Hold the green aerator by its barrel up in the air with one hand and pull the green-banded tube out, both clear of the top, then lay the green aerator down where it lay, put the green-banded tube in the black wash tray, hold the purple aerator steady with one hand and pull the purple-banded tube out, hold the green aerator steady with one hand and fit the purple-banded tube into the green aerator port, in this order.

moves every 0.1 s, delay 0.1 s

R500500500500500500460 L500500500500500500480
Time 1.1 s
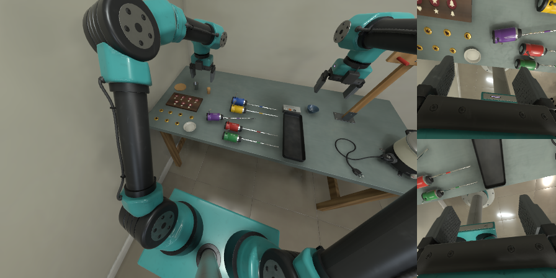C555 R619586368499600501594501465094 L491603422500600500594500465094

R499503499500497500460 L504502496500497500500
R497509498501491501460 L511506491501492501500
R495517496502484501460 L519511483502485502500
R493524493503478501464 L525515476503479502500
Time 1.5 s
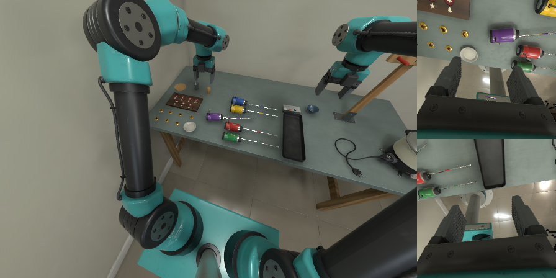C555 R617590367498600502597502477065 L495605418499600502597502477074

R491528492503475502500 L530517472504476503500
R491530492503473502500 L533519470504474503500
R491531492504471502500 L535520468503473503500
R491530491504471502500 L534520468503472503500
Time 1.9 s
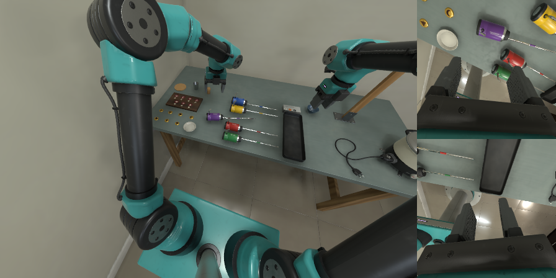C555 R613603364494600506598504518038 L509613405493600505599506515074

R490531491504472502500 L534520468504472503500
R490531491503472502500 L534520468504472502500
R490530491503472502500 L534520469504473502500
R490531491504471502500 L534520468503472503500
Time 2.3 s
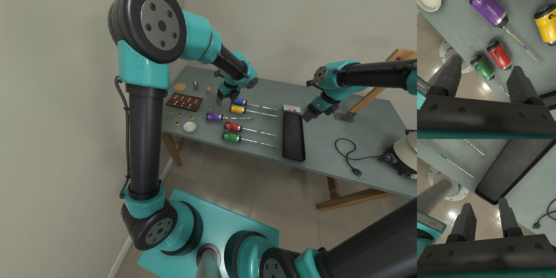C555 R609616360489599507582505557038 L524622392486599507584508554074

R490532491504471502500 L535520467503472503500
R490531491503471502500 L534520467504472503500
R491529491503472502500 L534522468504473503500
R492527492503475502500 L533524469504473502500
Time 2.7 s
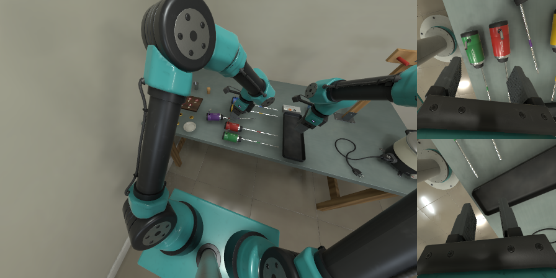C555 R605629356483598507550503586038 L539631378479598505554507584074

R493523494503479501500 L529529473503477502500
R494516495502485501500 L521535479502483502500
R497509497501491501500 L513535487501489501500
L506528494500495500500
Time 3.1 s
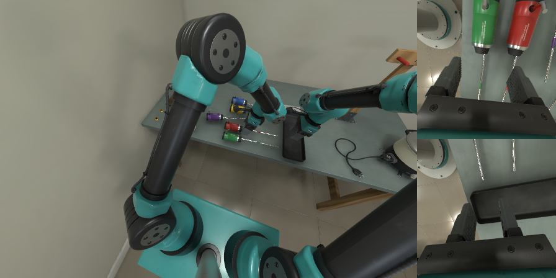C555 R603637354480598506528500596038 L549645369475597502529505595074

L502516498
R500500500 L501506499
L500501500
hold
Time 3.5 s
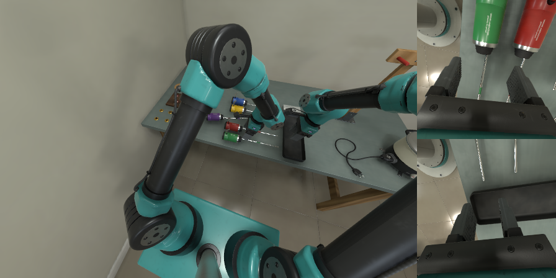C555 R603637354480598506528500596038 L549649368475597502528506596074

L500500500500499500489
L494502501501499501500
L485506502501500503500
L477512503502500505500
L473519504502500506500
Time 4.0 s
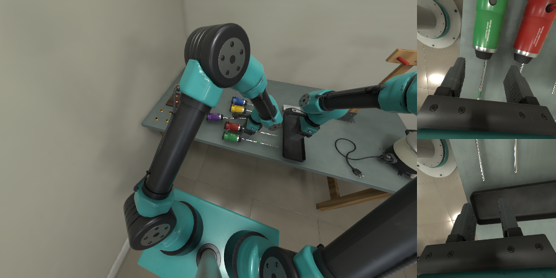C555 R603637354480598506528500596038 L545651369472596503528505596063

L476523503501500505500
L484524502501501503500
L490523501
L494521500500500501500
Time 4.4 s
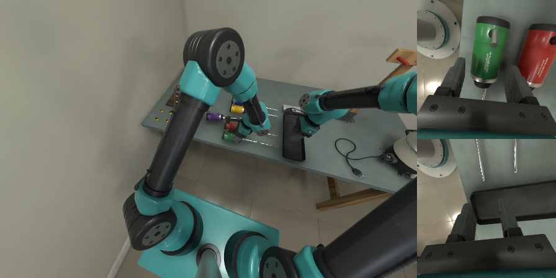C555 R603637354480598506528500596038 L536661370466594505528505596063

L497514499
L499506500
hold
L500500500500500500472
